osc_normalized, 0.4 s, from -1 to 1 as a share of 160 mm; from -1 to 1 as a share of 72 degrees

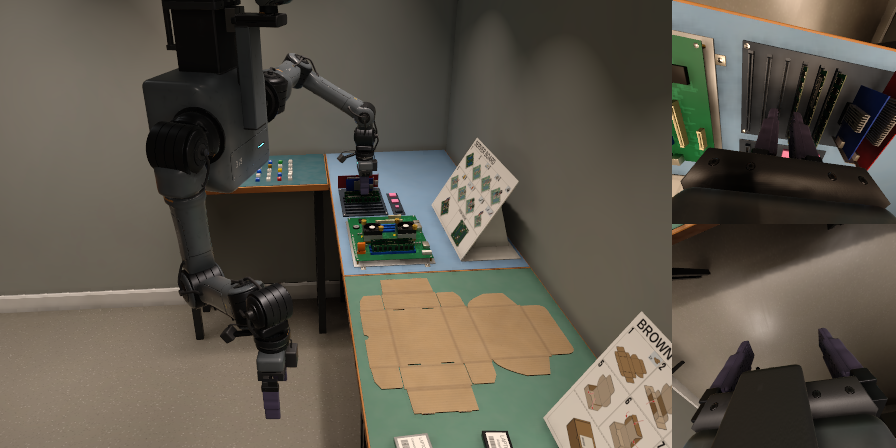R 313 -447 99, 0 0 -100, 24 -97 0, 94. L 224 659 74, 0 0 -100, -34 94 0, 19. Base. Camera 673 -1230 897, -25 86 -45, 96 28 -1

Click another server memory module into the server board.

[0.000, 0.000, 0.000, 0.000, 0.000, 0.000, -1.00, -0.050, 0.085, -0.091, 0.000, 0.000, 0.000, 0.60, 0.000, 0.000, 0.000]
